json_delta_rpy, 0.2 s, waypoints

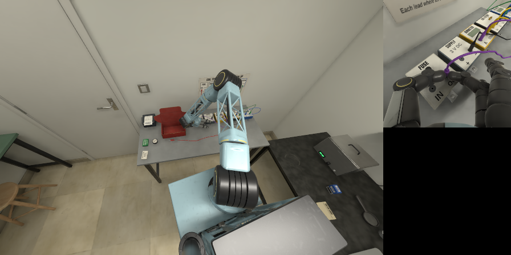R 750 -183 56, 40 -69 -60, -86 -51 1, 4, tips 0 -15 158, 30 94 176, 0 12 161, -30 94 177. Camera 9 179 1026, 56 -20 -80, -34 -94 0

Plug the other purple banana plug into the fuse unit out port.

{"arm": {"position": {"x": 0.1, "y": -0.1, "z": -5.5}, "rotation": {"roll": 0.1, "pitch": 0.2, "yaw": 0.0}, "grip": 0.00, "thumb": {"thumb_x": 0.0, "thumb_y": 16.9, "thumb_z": -11.8}, "index": {"index_x": 0.0, "index_y": -0.7, "index_z": -0.1}, "middle": {"middle_x": 0.0, "middle_y": -26.2, "middle_z": -18.8}, "ring": {"ring_x": 0.0, "ring_y": 0.2, "ring_z": -0.1}}}
